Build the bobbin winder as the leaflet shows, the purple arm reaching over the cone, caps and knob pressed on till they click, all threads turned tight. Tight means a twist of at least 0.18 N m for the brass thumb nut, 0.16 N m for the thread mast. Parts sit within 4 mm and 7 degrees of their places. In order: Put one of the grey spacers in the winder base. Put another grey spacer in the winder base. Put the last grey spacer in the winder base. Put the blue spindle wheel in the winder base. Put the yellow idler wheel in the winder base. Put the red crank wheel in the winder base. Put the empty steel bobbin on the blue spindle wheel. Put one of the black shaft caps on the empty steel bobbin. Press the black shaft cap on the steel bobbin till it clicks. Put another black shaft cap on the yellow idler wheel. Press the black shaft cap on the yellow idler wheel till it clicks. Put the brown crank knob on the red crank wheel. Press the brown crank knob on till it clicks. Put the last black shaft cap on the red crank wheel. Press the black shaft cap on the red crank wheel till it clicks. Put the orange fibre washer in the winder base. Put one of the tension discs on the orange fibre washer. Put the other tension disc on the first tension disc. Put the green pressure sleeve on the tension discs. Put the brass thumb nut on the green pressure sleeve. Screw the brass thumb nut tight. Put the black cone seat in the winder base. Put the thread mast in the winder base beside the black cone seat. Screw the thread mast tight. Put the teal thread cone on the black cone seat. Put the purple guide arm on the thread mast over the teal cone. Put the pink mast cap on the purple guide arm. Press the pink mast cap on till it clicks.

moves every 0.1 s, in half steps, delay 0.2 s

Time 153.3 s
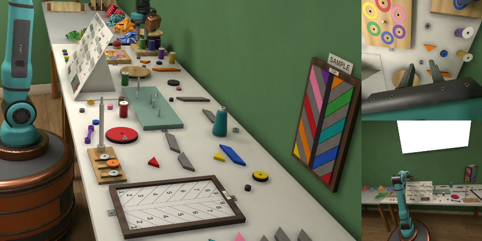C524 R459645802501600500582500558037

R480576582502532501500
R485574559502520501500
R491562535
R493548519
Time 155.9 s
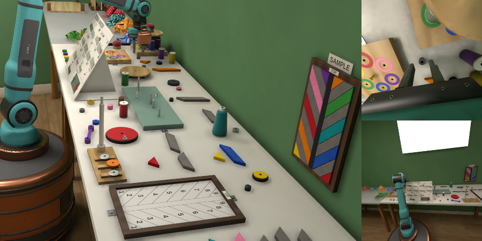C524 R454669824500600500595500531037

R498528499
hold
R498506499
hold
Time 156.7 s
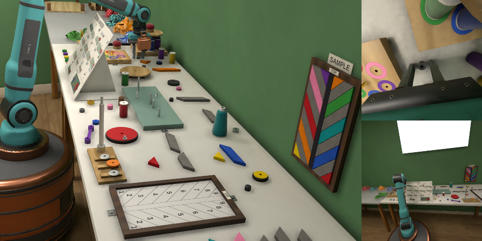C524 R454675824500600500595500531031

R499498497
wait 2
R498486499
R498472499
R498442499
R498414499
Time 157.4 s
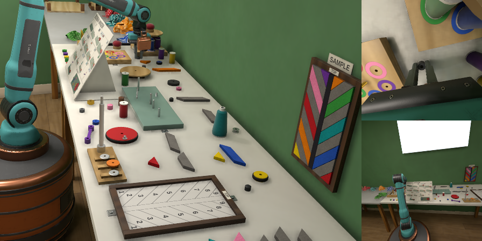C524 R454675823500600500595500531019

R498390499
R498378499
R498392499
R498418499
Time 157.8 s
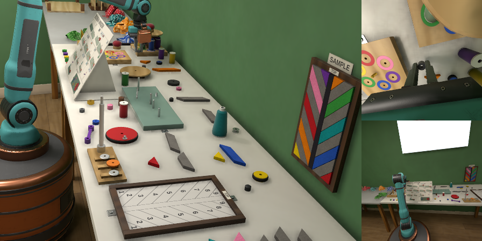C524 R454664824500600500595500531019

R498460499
R498490499
R499506497
hold
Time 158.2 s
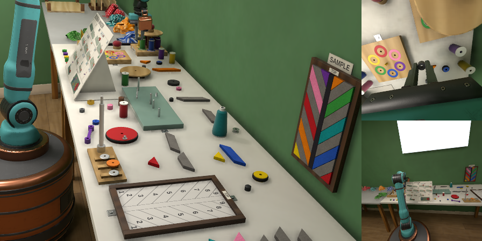C524 R454649824500600500595500531019

hold
hold
hold
B499497500
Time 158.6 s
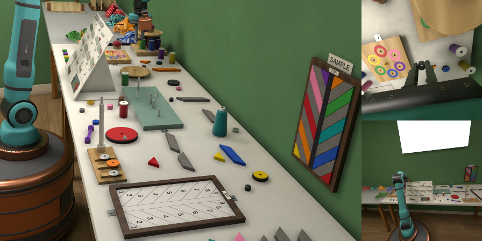C524 R454651823500600500595500531019

B497489500
B493476500
B490463500
B487451500
R501498498 B485443500
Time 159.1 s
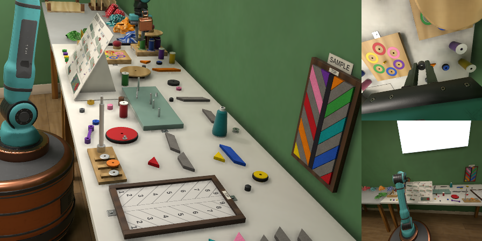C524 R455651820500600499595500531019

B483437500
B482434500
B481433500
B482436500
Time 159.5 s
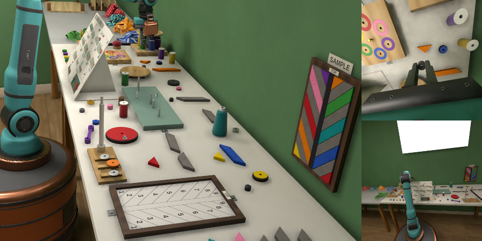C524 R464651799500600499595500531019

B484442500
B487450500
B489460500
B492472500
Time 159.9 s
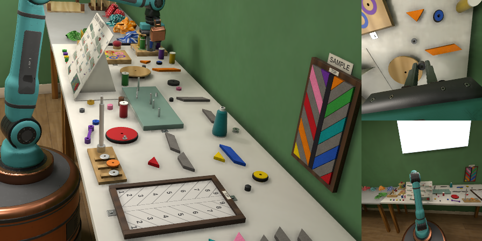C524 R474650774500600500595500531019

B496486500
hold
hold
hold
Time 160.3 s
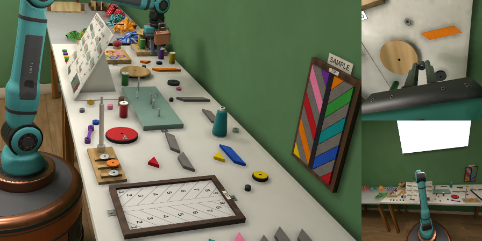C524 R478651762500600500595500531019

hold
hold
hold
R498496487
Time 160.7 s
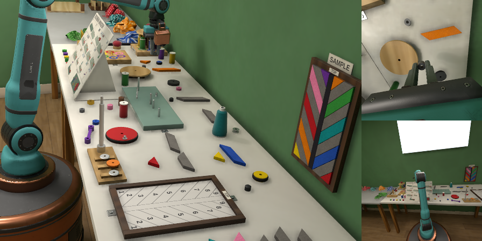C524 R478651762500600500595500531019

R500496468
R501494435
R502492404
R503490370
R503490345
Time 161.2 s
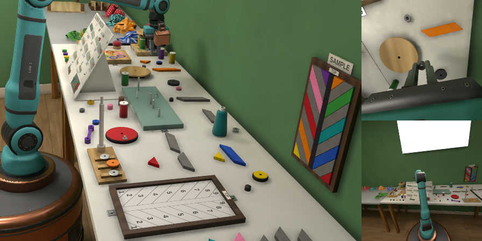C524 R478651759500600500595500532019

R504488330
R504488324
R503488324
R503488324
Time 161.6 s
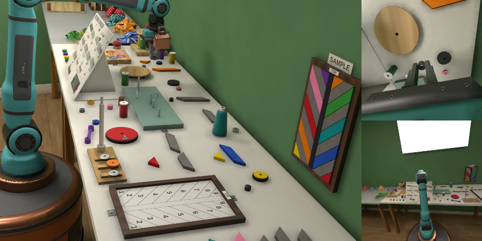C524 R479649736500600500595500532019

R503490324
R503488324
R504490322
R503490324
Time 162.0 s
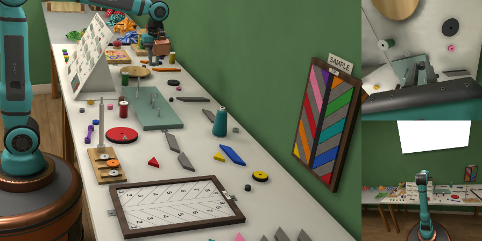C524 R480648708500600501595500532019

R503494330
R504498343
R502506366
R502512393
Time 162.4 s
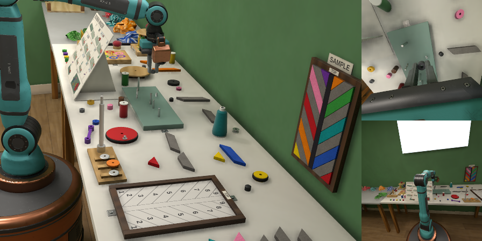C524 R481647680500600501595500531019

R501516427
R500518456
R499512478
R498506493500500500500
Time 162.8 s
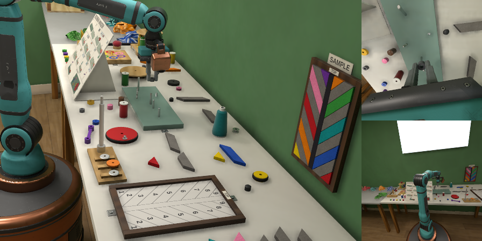C524 R481648661500600500595500531019

hold
hold
hold
hold
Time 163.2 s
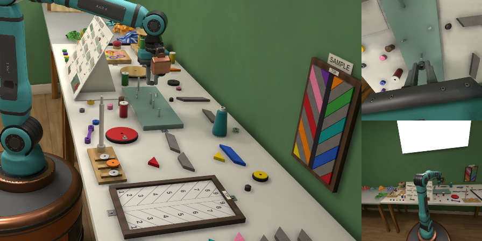C524 R482650658500600500595500531019

hold
hold
R496498501
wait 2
R497504501
R497512501
R498524499
R498532499
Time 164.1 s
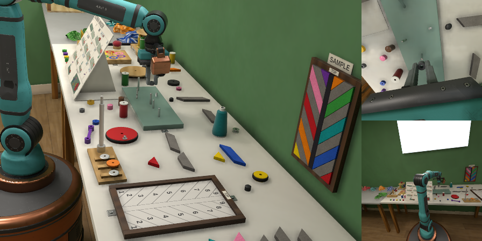C524 R481650658500600500595500531019

R498532499
R498530499
R496524499
R498520499
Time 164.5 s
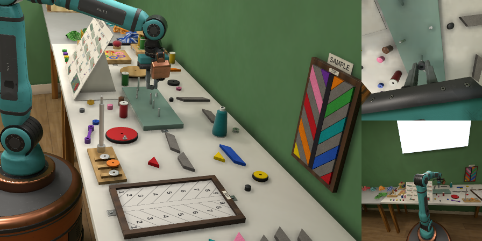C524 R482655658500600500595500531019

R497516501
R497510501
R496506501
R497504501
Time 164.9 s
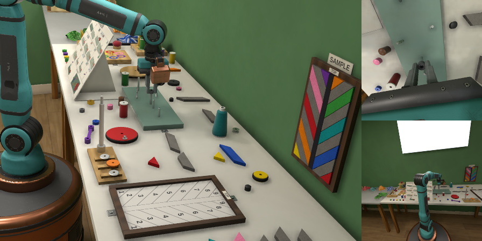C524 R482659658500600500595500531019

hold
hold
hold
hold
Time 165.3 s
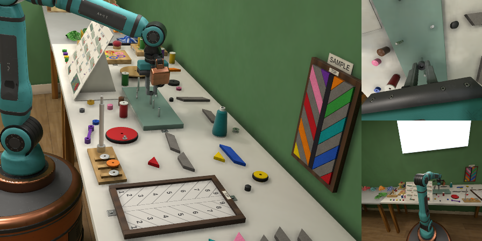C524 R481661658500600500595500531019

R497514501
R497530501
R497542501
R496544501
R496534501
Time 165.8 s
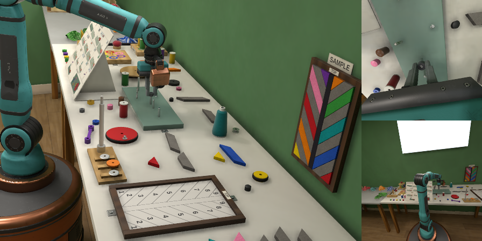C524 R482662658500600500595500531019

R497526501
R497516501
R497512501
hold
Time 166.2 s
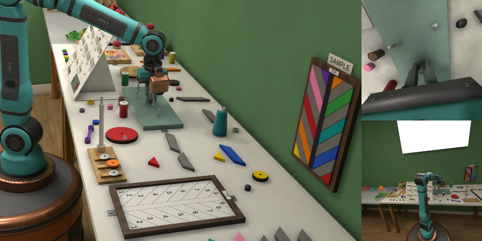C524 R481669658500600500595500531019

hold
hold
R497498501500500500510
hold
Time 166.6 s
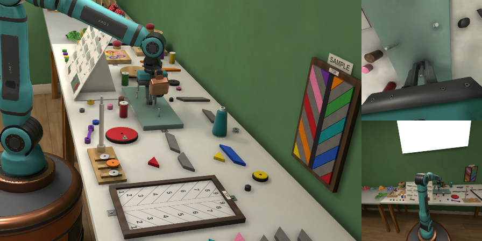C524 R481671658500600500595500531019

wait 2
R496496499
R496486499
R498468499
R497438501
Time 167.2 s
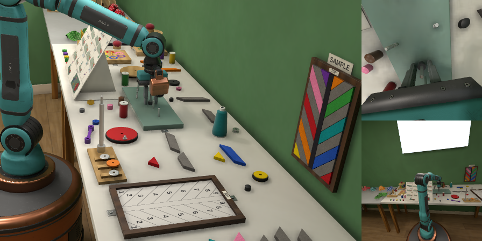C524 R481671658500600500595500531029

R498410506500498500500
R493394527500490500500
R490392556500480500500
R485414594500470500500
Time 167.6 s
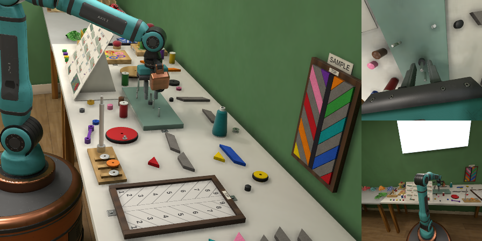C524 R481663658500600500595500532029

R481440623500462500500
R479470641500456500500
R478486648502452501508
R478498647502448501500
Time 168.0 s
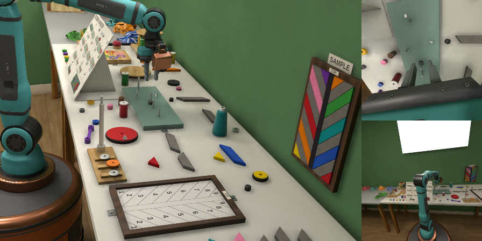C524 R480649670500600500590500544029

R477506646502446501500
R477508644503444500500
R477510641503444500500
R479510641503444500500
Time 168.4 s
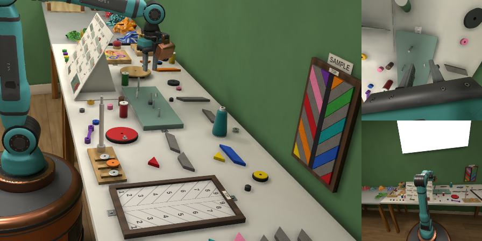C524 R477647694500600499574501567037

R479510640502442499500
R480512642500442500500
R479510641502442499500
R478510643503444501500
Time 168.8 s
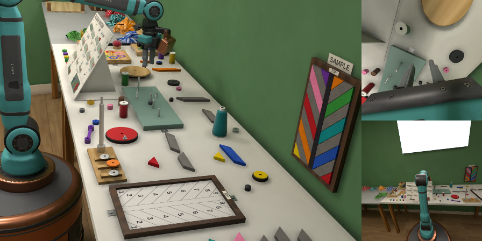C524 R474649716500600499550501587037

R478510642503444501500
R479512645502446501500
R480512647502448500500
R480514650502450500500
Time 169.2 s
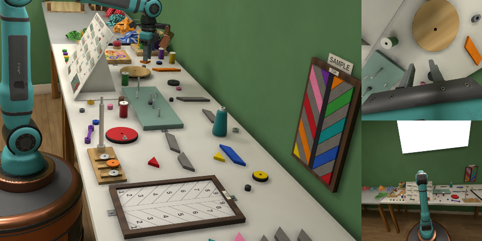C524 R470651739500600499520501598037

R477514649502454500500
R479516646502460500500
R480520637502466500500
R483524617502476500500
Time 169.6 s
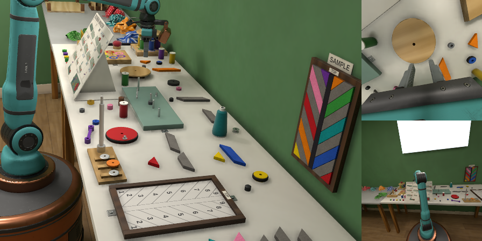C524 R467653763500600499491501600037

R486526595
R491528564502494500500
R495522538
R498516516
